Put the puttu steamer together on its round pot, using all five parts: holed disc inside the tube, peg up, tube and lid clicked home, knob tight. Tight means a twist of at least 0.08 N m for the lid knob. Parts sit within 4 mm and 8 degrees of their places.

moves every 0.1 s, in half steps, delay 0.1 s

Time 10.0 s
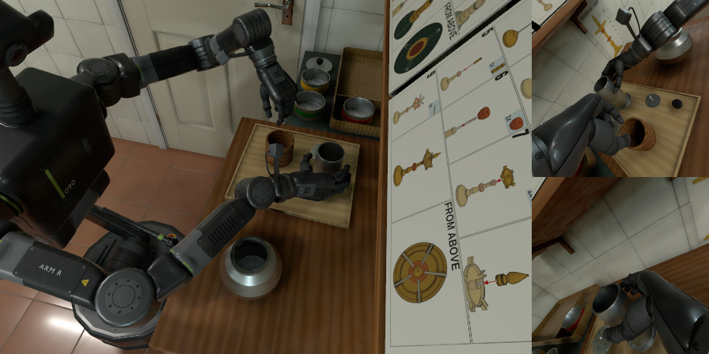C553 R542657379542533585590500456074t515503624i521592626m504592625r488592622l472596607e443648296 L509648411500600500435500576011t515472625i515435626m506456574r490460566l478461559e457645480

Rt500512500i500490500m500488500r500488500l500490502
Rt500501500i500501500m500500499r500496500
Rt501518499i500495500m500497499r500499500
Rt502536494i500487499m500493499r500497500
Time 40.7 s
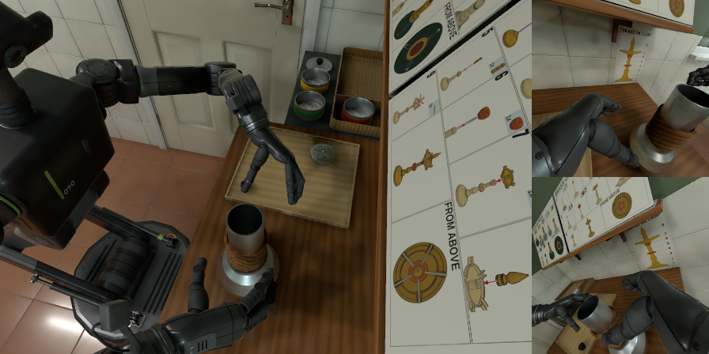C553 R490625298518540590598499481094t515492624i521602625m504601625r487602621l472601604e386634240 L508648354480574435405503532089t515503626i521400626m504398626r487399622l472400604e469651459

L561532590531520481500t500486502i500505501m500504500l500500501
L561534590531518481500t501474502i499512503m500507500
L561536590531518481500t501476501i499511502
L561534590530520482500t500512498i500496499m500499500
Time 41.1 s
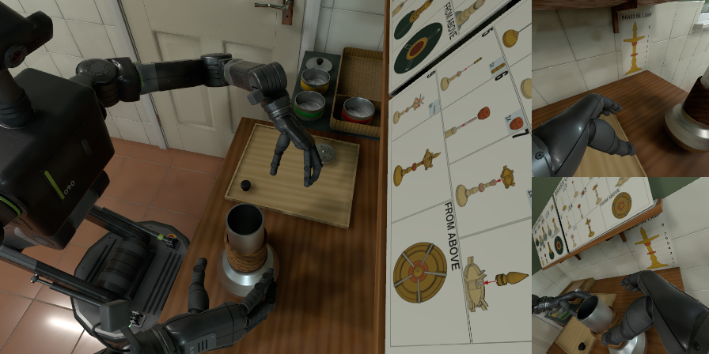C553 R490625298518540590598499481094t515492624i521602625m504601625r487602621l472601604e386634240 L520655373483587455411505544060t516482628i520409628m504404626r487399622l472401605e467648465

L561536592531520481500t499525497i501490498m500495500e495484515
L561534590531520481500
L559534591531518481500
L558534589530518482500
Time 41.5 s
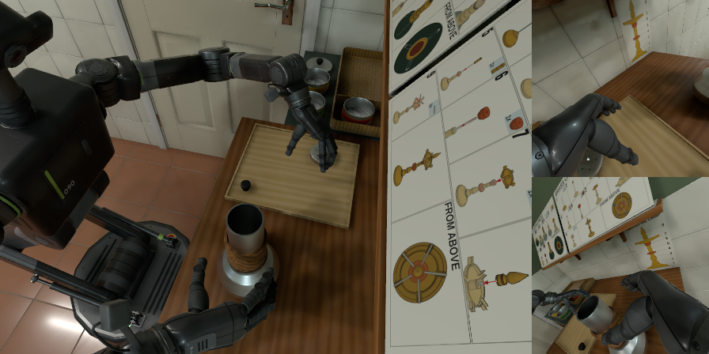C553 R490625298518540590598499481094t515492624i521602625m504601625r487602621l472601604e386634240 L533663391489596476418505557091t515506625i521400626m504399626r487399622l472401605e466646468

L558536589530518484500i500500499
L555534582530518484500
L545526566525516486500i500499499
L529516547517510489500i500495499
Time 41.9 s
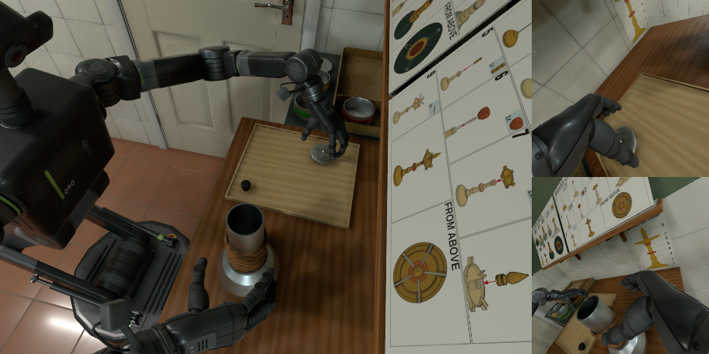C553 R490625298518540590598499481094t515492624i521602625m504601625r487602621l472601604e386634240 L543670407496600494425501566090t515507625i521403627m504399626r487399622l472401605e466645467

L515508527510506492500i500494498
L505502513i500496499
Li500501500
hold
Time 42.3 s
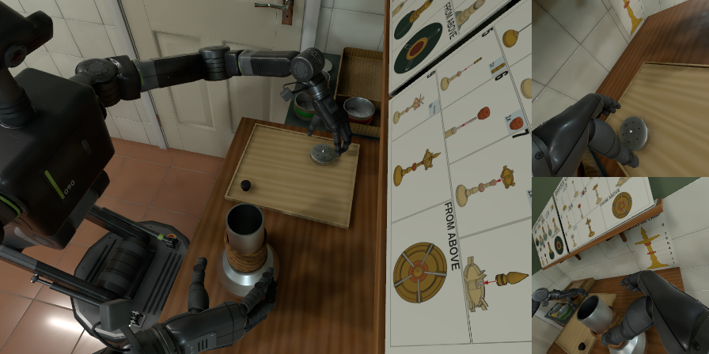C553 R490625298518540590598499481094t515492624i521602625m504601625r487602621l472601604e386634240 L546672412500600500428500569092t515507625i521400626m504399626r487399622l472401605e466645467

hold
hold
hold
L499498496
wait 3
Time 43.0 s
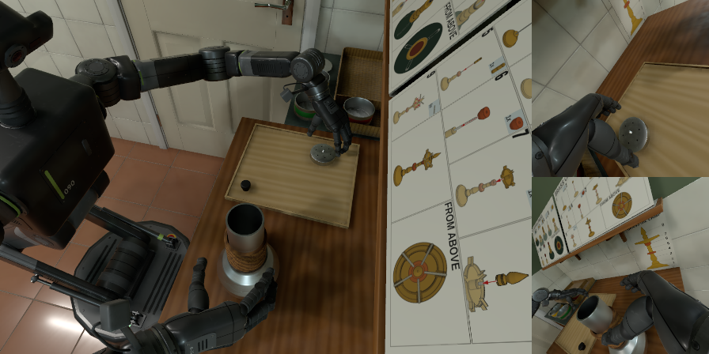C553 R490625298518540590598499481094t515492624i521602625m504601625r487602621l472601604e386634240 L546672411500600500428500569092t515507625i521400626m504399626r487399622l472401605e466645467

L498510501
L498524501
L498542501501500502500
L500548500t500498500i500502500m500502500r500502500l500503501
L500544500t500493500i500507500m500507500r500508500l500508503e496512501
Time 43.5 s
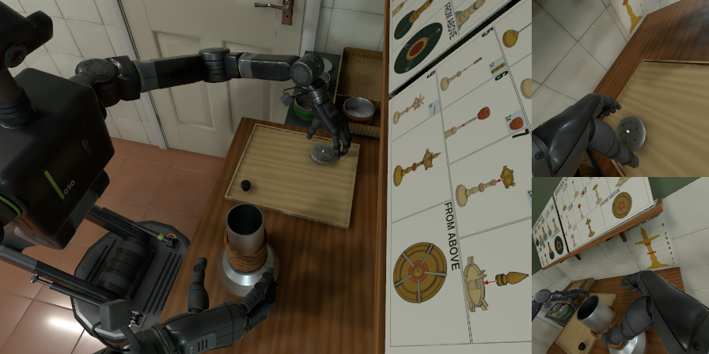C553 R490625298518540590598499481094t515492624i521602625m504601625r487602621l472601604e386634240 L546677411499600500428500569092t515507625i521400626m504399626r487399622l472401605e466648467

L498534501t500489500i500511500m500511500r500512500l500512503
L498518501t500490500i500510500m500511500r500512500l500506501
Lt500490499i500509499m500511499r500511500l499502500
L498498501t500495500i500501500m500501499r500503500l499495499
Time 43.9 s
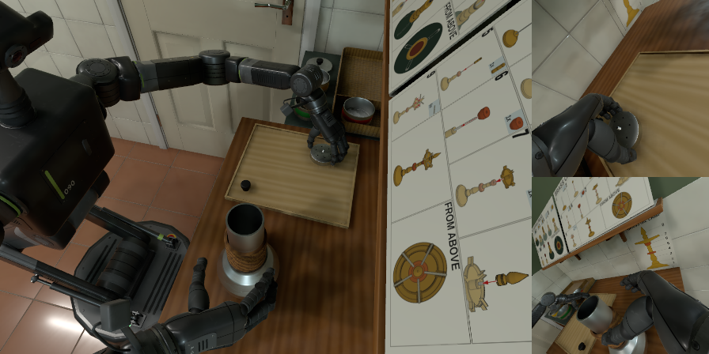C553 R490625298518540590598499481094t515492624i521602625m504601625r487602621l472601604e386634240 L547684411499600500428499569072t515497625i521410626m504409626r488411622l473416611e465649468

Lt501477499i500509500m500504499
Lt502459495i499517500m500508499
Lt503456492i499523499m500512499
Lt503456490i499527497m501517498r500501500l500500499
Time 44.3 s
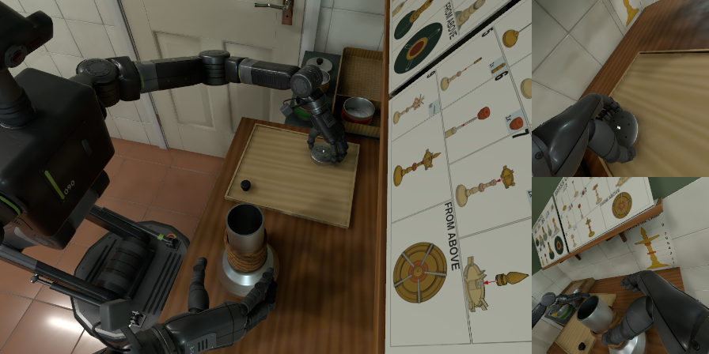C553 R490625298518540590598499481094t515492624i521602625m504601625r487602621l472601604e386634240 L547684411499600500428499569068t515493625i521410626m504409625r487413622l472412610e465649468

Lm501518498r500507500l500503500
Ll500502500
Ll499500499
L498498501
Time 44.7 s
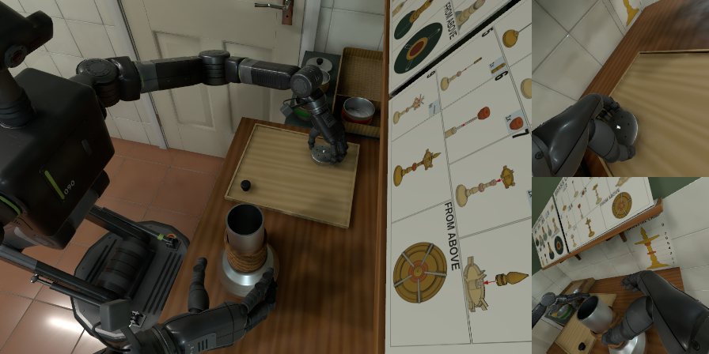C553 R490625298518540590598499481094t515492624i521602625m504601625r487602621l472601604e386634240 L547684411499600500428499569068t515493625i521411625m504410625r487415622l473417611e465649468

L497490499t503456490r501506499l499497498
L497478497
L489454483500498500500
L477432462500496500500
L465418438501496502500
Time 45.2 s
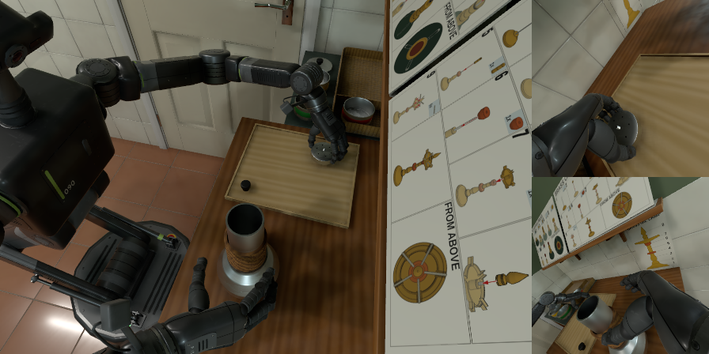C553 R491625298518540590598499481094t515492624i521602625m504601625r487602621l472601604e386634240 L546680410499600500427499569068t516493625i521411625m504410625r487416622l473418611e465648467

L458416424501496502500
L455418417501496504500
L454420415501496504500
L454418413501496502500e524458452
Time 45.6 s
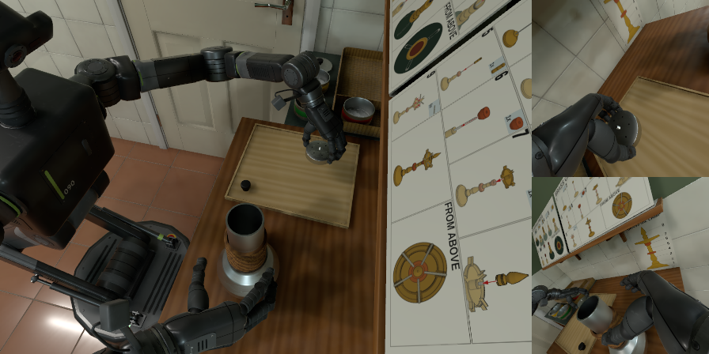C553 R490625298518540590598499481094t515492624i521602625m504601625r487602621l472601604e386634240 L539664396498600500425498567067t516493625i521411625m504410625r487416621l473418611e469643463

L452420414501496502500e523456448
L452418414499496503500e524450439
L451420412500496504500t501456490m501516498l499496498
L452420414501496502500
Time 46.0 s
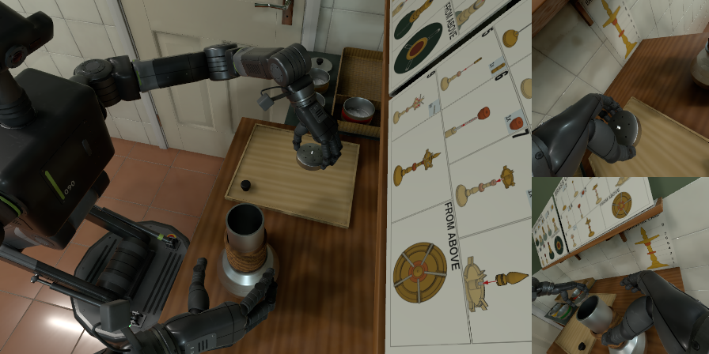C553 R490625298518540590598499481094t515492624i521602625m504601625r487602621l472601604e386635240 L530649379496600501424497564067t516493625i521411625m504410625r487416621l473418611e473634453

L452420414501496502500
L452420415501496502500
L452420415499496503500
L452420414501496502500
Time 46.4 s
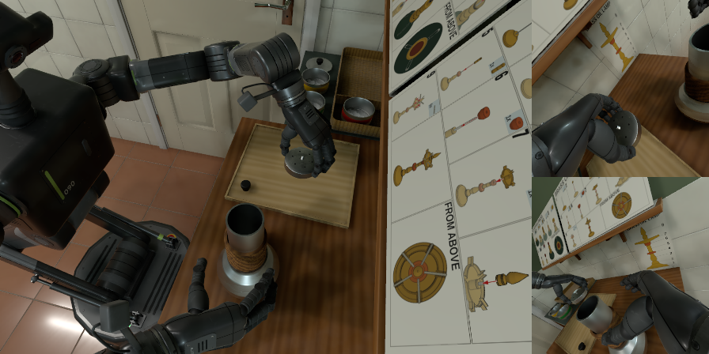C553 R490625298518540590598499481094t515492624i521602625m504601625r487602621l472601604e386634240 L520632360494600501422495562068t515493625i522411625m504410625r487416621l473418611e476621434

L452422414501496502500
L450430410501496502500
L446444405499494503500e476440409
L445464401
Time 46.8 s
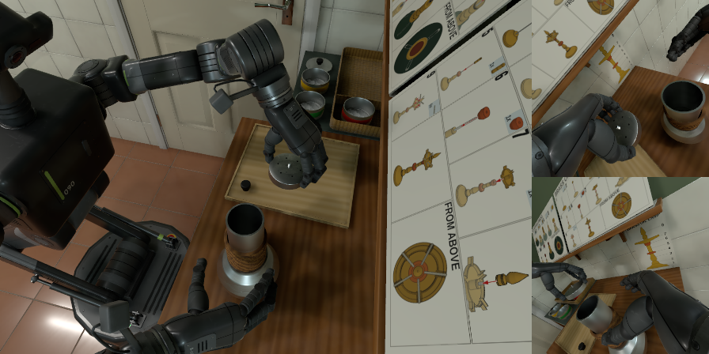C553 R490625298518540590598499481094t515492624i521602625m504601625r487602621l472601604e386634240 L511618342492600502420493560068t515493625i522411625m504410625r487416621l473418611e473610416

L446484403501496502500
L454500419501496502500
L470504443
L482500470
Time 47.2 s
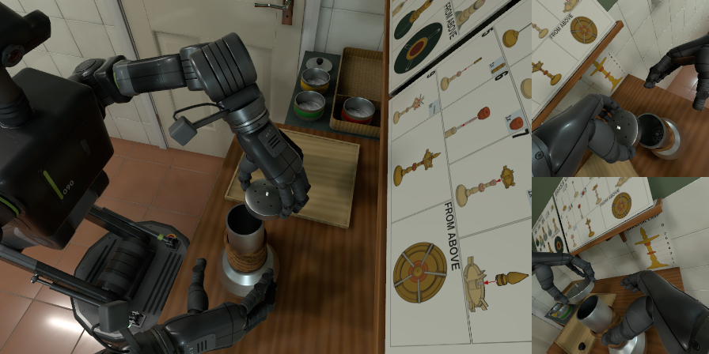C553 R490625298518540590598499481094t515492624i521602625m504601625r487602621l472601604e386634240 L502615325491600502419491557068t515493625i522411625m504410625r487416621l473418611e469606404

hold
L496498501
hold
hold
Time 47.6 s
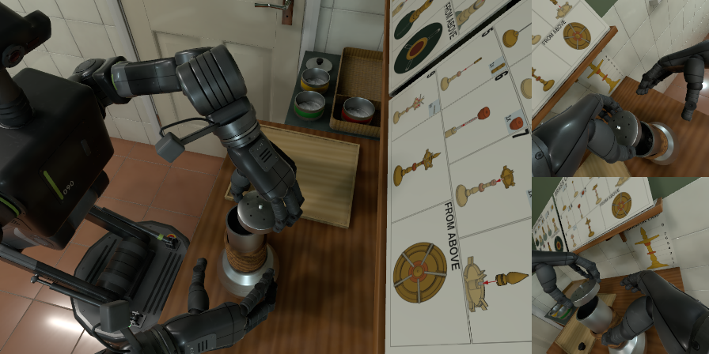C553 R490625298518540590598499481094t515492624i521602625m504601625r487602621l472601604e386634240 L500616321491600502418492557068t515493625i522411625m504410625r487416621l473418611e468605401

hold
hold
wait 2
L498496505
L498496507
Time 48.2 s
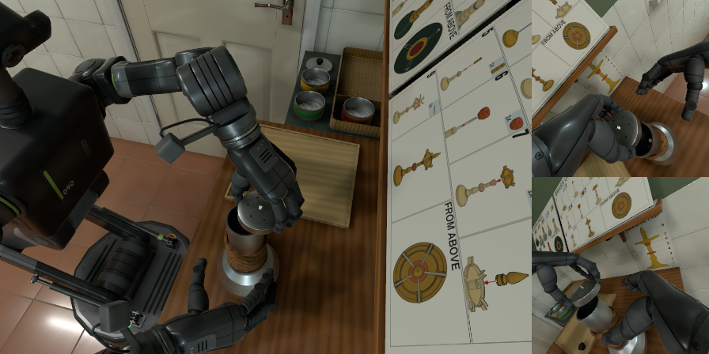C553 R490625298518540590598499481094t515492624i521602625m504601625r487602621l472601604e386634240 L500616321491600502418492557068t515493625i522411625m504410625r487416621l473417611e468605401

hold
hold
hold
L491500504499500498500
L480504503498500494500t500456490l500498498
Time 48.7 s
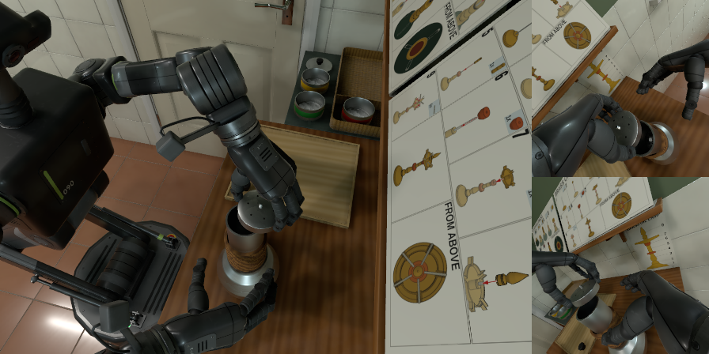C553 R490625298518540590598499481094t515492624i521602625m504601625r487602621l472601604e386634240 L500616321491600501418492557068t515493625i522411625m504410625r487416621l473417611e468606401

L471506503499500492500
L468506501499500492500
L473508502499500492500
L477514502500500494500
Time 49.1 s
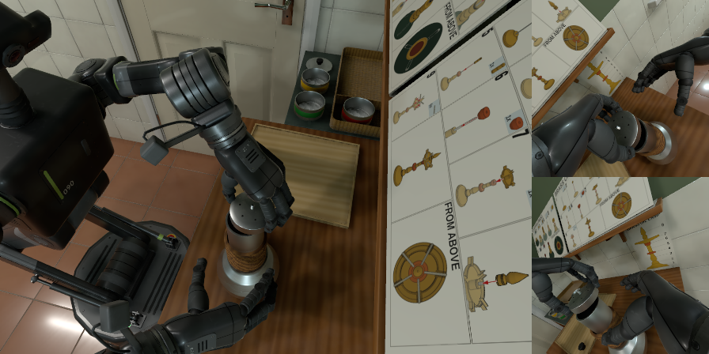C553 R490625298518540590598499481094t515492624i521602625m504601625r487602621l472601604e386634240 L495617321496600501418496557068t514493625i522411625m504410625r487416621l474418611e470607404

L486518503
L494520502
L499520503
L499522503t503456490r501506500l499496498
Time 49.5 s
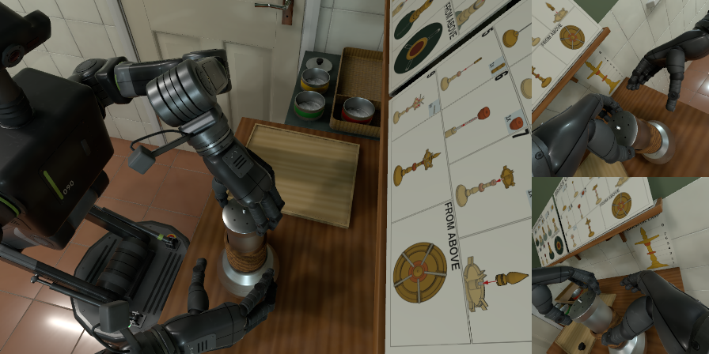C553 R490625298518540590598499481094t515492624i521602625m504601625r487602621l472601604e386634240 L493621321498600501418498557068t514493625i522411625m504410625r487416621l474418611e471609405

L498518505
L498516505
L499520503
L499524503
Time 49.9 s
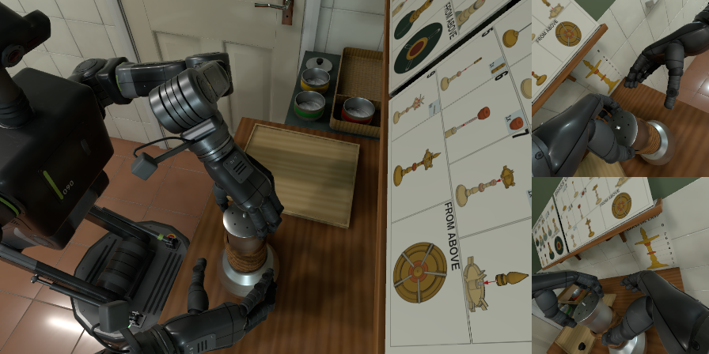C553 R490625298518540590598499481094t515492624i521602625m504601625r487602621l472601604e386634240 L493624321499600500418499557067t514493625i522411625m504410625r487416622l474418611e472612406

hold
Lt504455490i499525498m500515498l499497498
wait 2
L500514504
L499506503
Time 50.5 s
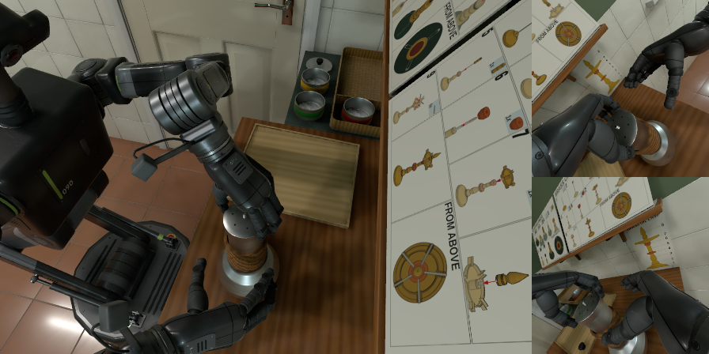C553 R490625298518540590598499481094t515492624i521602625m504601625r487602621l472601604e387634240 L493624321499600500418500557067t514493625i522411625m504410625r487415622l474418611e472612405

L499498503
L499492503e496490501
hold
hold
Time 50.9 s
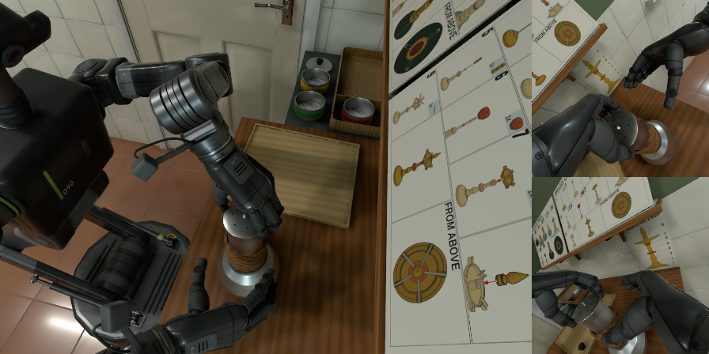C553 R491625298518540590598499481094t515492624i521602625m504601625r487602621l472601604e387635240 L493624321498600501418498557067t515493625i522411625m504410625r488416622l474418611e471611405

hold
hold
hold
Lt501476498i499513500m500508500r500503500l499496499
L497496503t500501500i500501500m500501500r500501500l500500501
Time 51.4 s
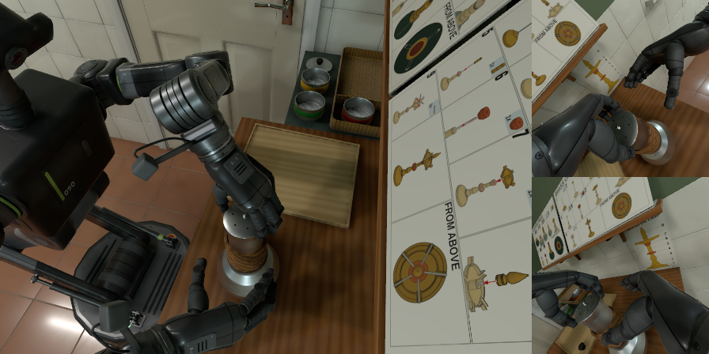C553 R490625298518540590598499481094t515492624i521602625m504601625r487602621l472601604e387635240 L493623321498600501418498557068t515493625i522411626m504410625r488416622l474418611e471610406

Li500499500m500499500r500499500l500499500
L498498505t500501500i500498500m500498500r500498500l500499500
L499498503500500500500t500501500i500498500m500498500r500497500l500498500
L499496503t500502500i500498500m500498500r500497500l500497499
L499484503t500509499i500492500m500492500r500490500l500490497
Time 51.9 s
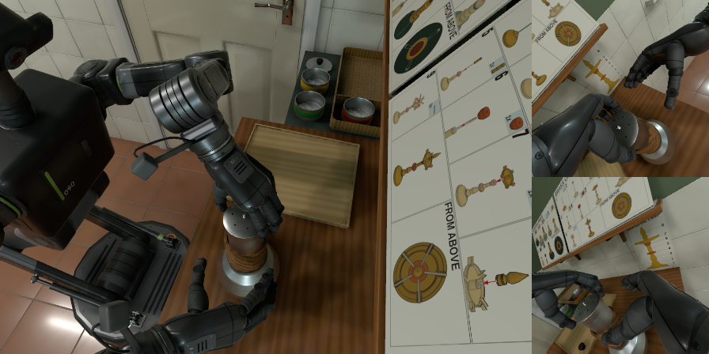C553 R490625298518540590598499481094t515492624i521602625m504601625r487602621l472601604e387635240 L493623321498600501418498557073t515496625i522408625m504407625r487414622l473417611e471610406

L497466503t500498500i499499501m500503500r500503500l499495498
L497438503t500490500i499511500m500510500r500511500l499502499
R498498505t500505500i500496500m500497500r500497500l500502499 L497420508i499511500r500511500l499510500
R497502514504502500500t500505501i500498500m500499500r500495500l500498501 L497434525t500489500i500508499m500511500l500504500e484456508
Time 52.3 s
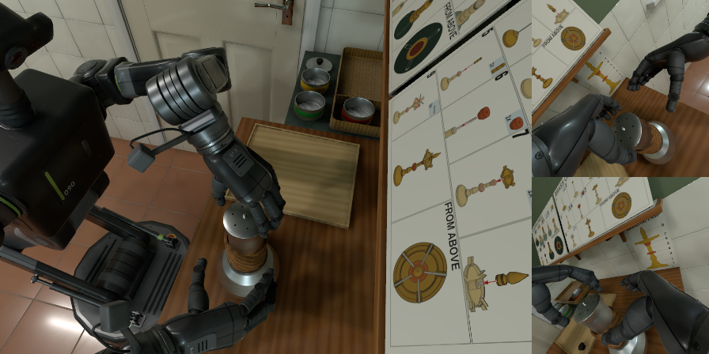C553 R490625298518540590598499481094t515492624i521602625m504601625r487602621l472601604e387635240 L493615321498600501418498557067t515493625i521412626m504411625r487417622l473415609e469604403

R498508529510504498500t500514502i500493501m500496500l500496502 L497468548499502498500t500491500i500508500m500511500r500504500l500504500e501472547
R500518549518506497500t500502500i500499500m500499500l500499501 L497518570t500497500i500509500m500505500e522508579
R502522566524508495500t500510501i500495501m500497501l500498501 L497560581t500497500i500505500m500504500
R504522565518506497500t499495499i500500499m500498500l500501500 L497586582500502500500t500500499i500500499
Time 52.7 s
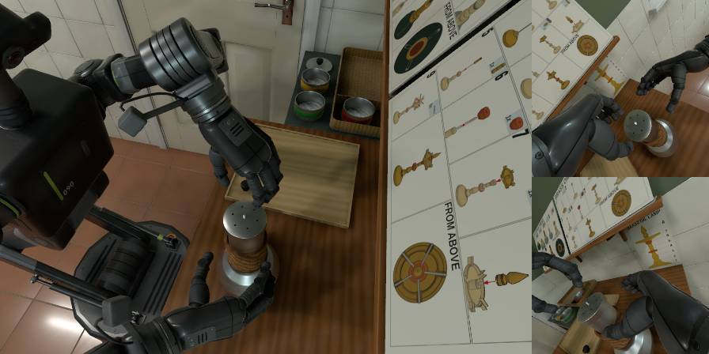C553 R490627304521532592597500478080t516502625i521596626m504598625r487597621l472600605e386637240 L492612330499600500418499558048t515485625i521422626m504421626r487422622l473421609e471604416

R505514558510504498500l500498501 L494590579t501489498i500505499m500505499
R505512552 L492588578t500499500i500502500m500501500
R507510551t500501499i500498500m500498500r500497500l500501500e524488508 L493588578t500494500i500504500m500502500
R508508544t500508500i500492500m500492500r500491500l500497501e524486508 L496588579500502500500t499504501i500499500m500499500
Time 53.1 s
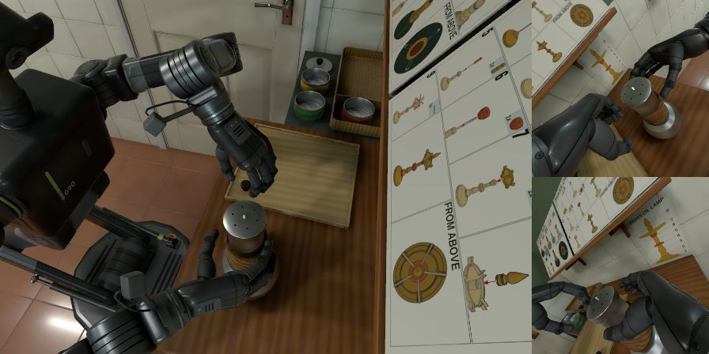C553 R492630315524526594597500475083t515498625i521596625m504596625r487597621l472598606e390636240 L491630345500600500419500558040t516480624i521425625m504425625r487423622l473421609e476618433

R507506536t500512500i500487500m500488500r500488500l500492503 L496588579
R503506520t500507500i500495500m500493500r500493500l500490503 L494590579
Rt500508500i500497500m500499500r500495500l500493501 L493586578501502502500
Rt501517499i500493500m500498500l500498500 L493588578
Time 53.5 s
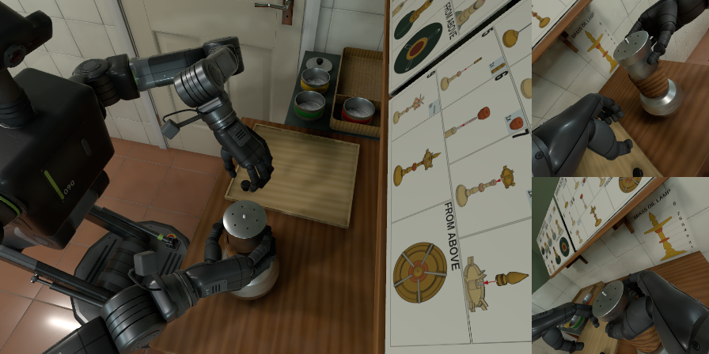C553 R493632320524526594597500475065t515507624i521587625m504587625r487586621l473586610e392635241 L491648360500600500419500559043t515482624i521424625m504424625r487423622l473421609e474630451

Rt502527497i500486500m500495500l499503499 L494588579500502500500e463550594
Rt502528496i500486499m500493499r500496500l499505499 L495582577
Rt502530495i500483499m500490499l499504499 L497572570500502500500
Rr501495500 L497554553
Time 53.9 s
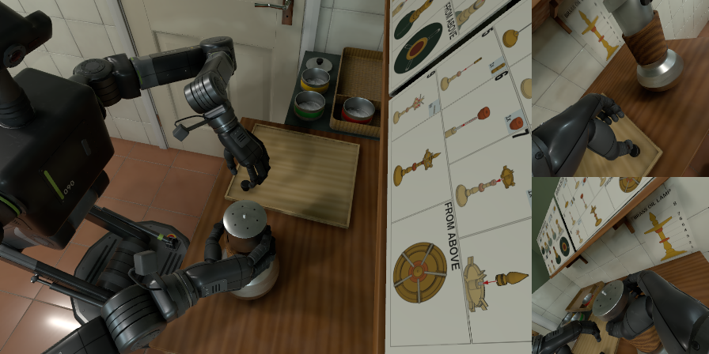C553 R493632320524526594597500475062t515510624i521586625m504587625r487586621l473586610e392635241 L490663374500600500420500560043t515482624i521424625m504424625r487423622l473421609e468637465

R499498503 L498534535
L498514516
Rt501529495
hold
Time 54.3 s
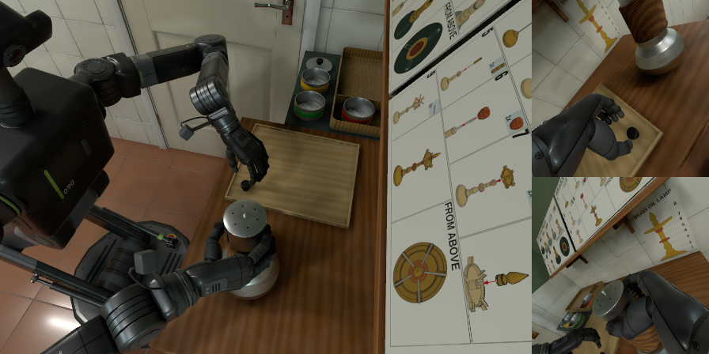C553 R493632321524526594597500475061t515510625i521586625m504586625r488586622l472589609e392635241 L490671381500600500420500560043t515482624i521424625m504424625r487423622l473421609e463641473

Rt501528496i499484499m500491499
hold
Rt501526496i499485499m500492499r500496500
hold
Rt501525496
hold
L500498500
Rt501526496
hold
L498498501
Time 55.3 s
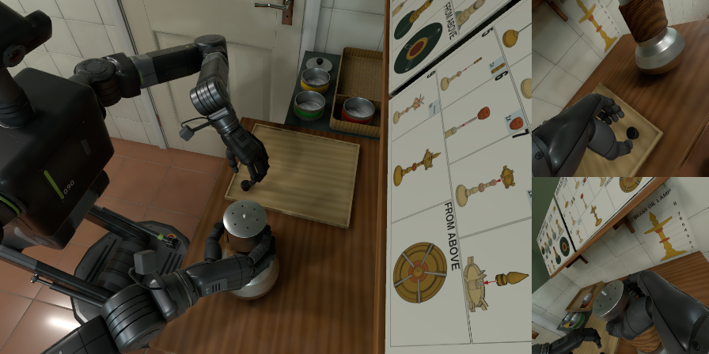C553 R493632321524526594597500475061t515510624i521585625m504586625r487586622l472589609e392635241 L490671381500600500420500560043t515482624i521424625m504424625r487423622l473421609e463641473

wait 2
L498510501
L498522501
L499538503499502498500
L499544503t500497500i500502500m500502500r500504500l500502500
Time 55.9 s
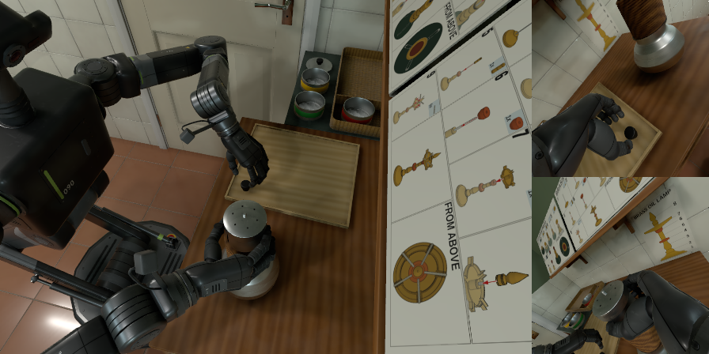C553 R493632320524526594597500475061t515509624i521585625m504586625r487586622l472589609e392635241 L490675381500600500421500561043t515482624i521424625m504424625r487423622l473421609e462643473

L497542503t500491500i500508500m500508500r500509500l500507500
L498530501500500500500t500488500i500511500m500512500r500513500l500511500
L498516501t500488500i500511500m500512500r500513499l500511500
Lt500489500i500511500m500512500l500511500
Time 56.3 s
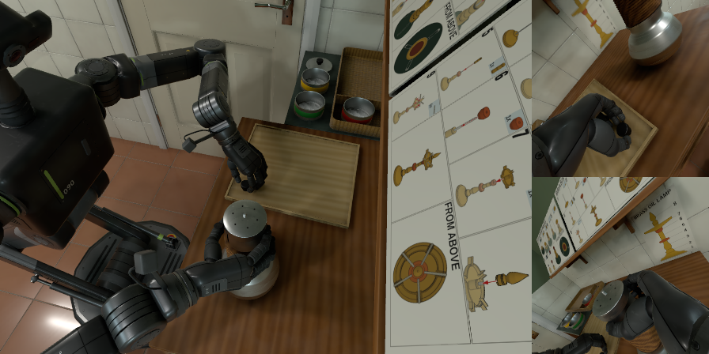C553 R493632321524526594597500475061t515510624i521585625m504586625r487586622l472589609e392635241 L490682381500600500421500561025t515473625i521433625m504433625r487433622l473430610e461646474

Lt501496499i500501500m500500499r500503500l500504500
Lt502487495i499503498m500502498
Rt500525496i500486499m501492499 Lt502477491i499507497m500504497
Lt502480493i499509497
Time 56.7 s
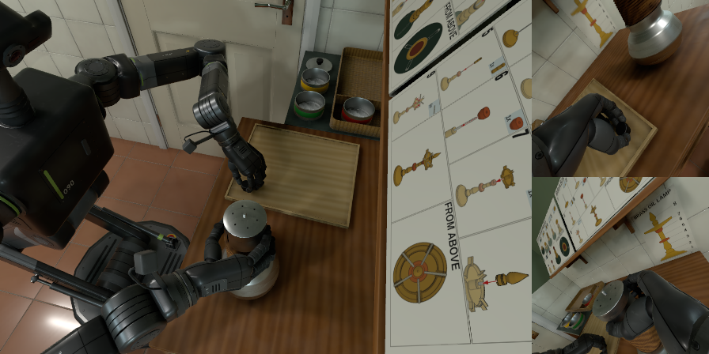C553 R493632321524526594597500475061t515509624i521585625m504586625r487586622l472589609e392635241 L490682381501600500421501561019t516468624i521435625m504434625r487438622l472436610e461647474

Lt500486496m501508498r500502500l500502500
hold
hold
L498486501
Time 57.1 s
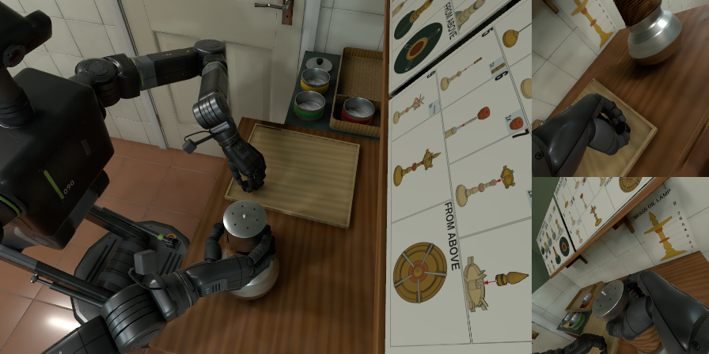C553 R493632320524526594597500475061t515509624i521585625m504586625r487586622l472589609e392635241 L490682381501600500421501561019t515469624i521435625m504434626r487440622l472438610e461647474

Rt500524497m500493499 L498470501500498500500
L500442500500496500500
L499420498500496500500e516460485
L500398489500494500500e524448474
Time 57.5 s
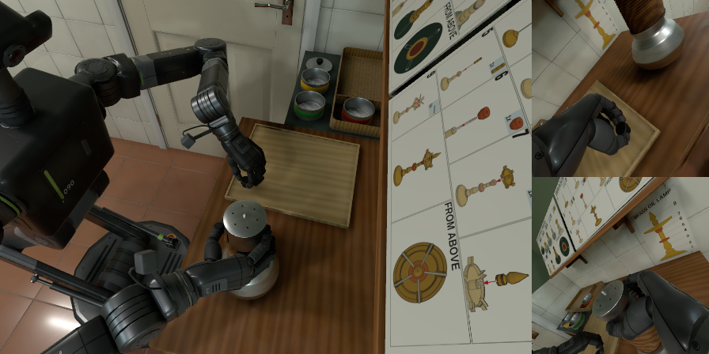C553 R493632321524526594597500475062t515509624i521585625m504586625r487586622l472589609e392635241 L490675381500600500420500560019t515469624i521436625m504434626r487440622l472438610e462644473

L498392479500494500500e529446459
Rt501526496m500492499 L500390466500494500500e534446444
Rt501527496i500485499 L502394454500494500500e535444435
Rt501528496 L502400444500494500500
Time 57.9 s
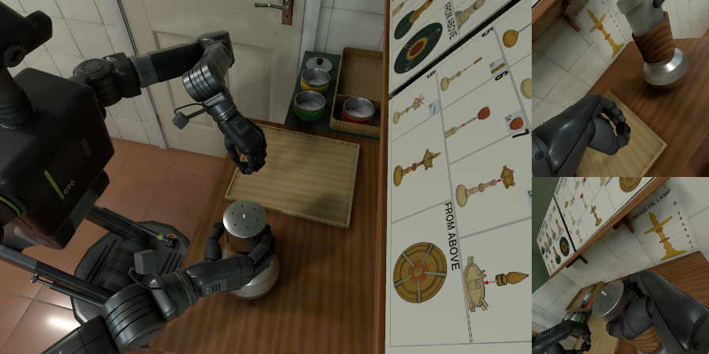C553 R493632321524526594597500475061t515509624i521585625m504586625r487586622l472589609e392635241 L490652375500600500417500556019t515469624i521436625m504434626r487440622l472438610e469631463

L503404435500494500500
L502412428500494500500
L503414424500494500500
L502416422499494498500
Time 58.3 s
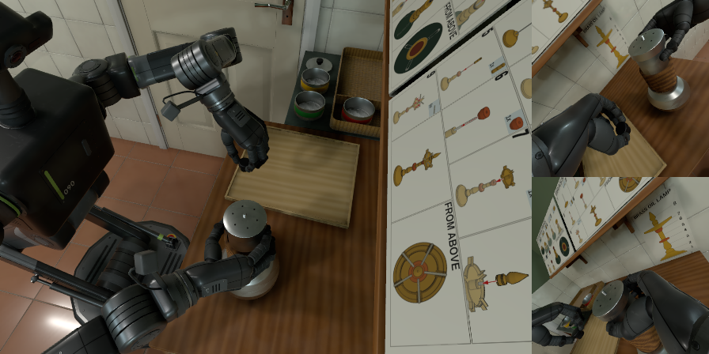C553 R493632320524526594597500475061t515509624i521585625m504586625r487586622l472589609e392635241 L491636362500600500415500553019t515469624i521436625m504434626r487440622l472438610e474623450

L502418422499494498500
L502418422499494498500
L503420419500494500500
L504428415500494500500t500483494i500510497m500508496e473430412
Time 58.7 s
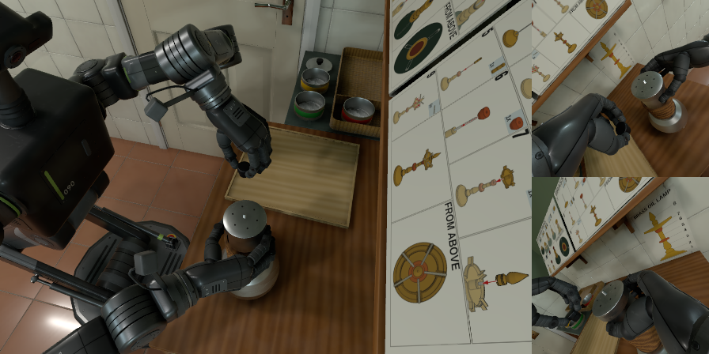C553 R493632320524526594597500475061t515509624i521585625m504586625r487586622l472589609e392635241 L492620346500600500413500550019t515469624i521436625m504434626r487440622l472438610e474611431

L503442409499494498500t500480493i500511497m500509496e464428411
L503466409499494496500t501478492i500512496m500510496e464446413
L503490413499494498500
L505506434
